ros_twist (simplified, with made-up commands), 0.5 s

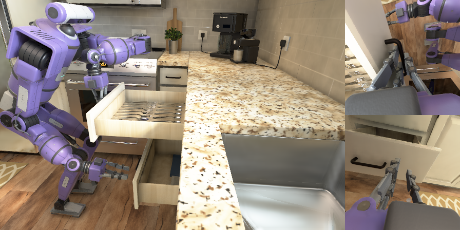R 465 -255 476, 98 4 -18, 3 -100 -5, 25. L 340 -131 790, 10 -1 -100, -100 -1 -10, 10. Camera 768 -1101 1198, -7 91 -41, 100 8 2

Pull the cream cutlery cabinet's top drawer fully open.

right_twist: {linear: {x: 0.000, y: 0.001, z: 0.001}, angular: {x: 0.00, y: 0.00, z: 0.00}}
right_gripper: {position: 0.025}
left_twist: {linear: {x: 0.000, y: 0.000, z: 0.000}, angular: {x: 0.00, y: 0.00, z: 0.02}}
left_gripper: {position: 0.021}
